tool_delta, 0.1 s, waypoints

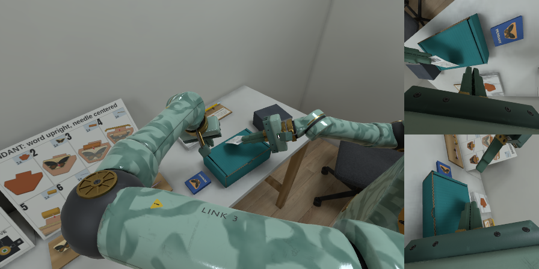R 99 489 468, -90 38 18, -28 -86 42, 0. L -23 468 445, 21 92 32, -98 21 4, 3. Base. Camera 1430, -7 69 72, 100 10 0

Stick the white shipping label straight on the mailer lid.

R504499504500500500499 L500499500500501499504 B500500500
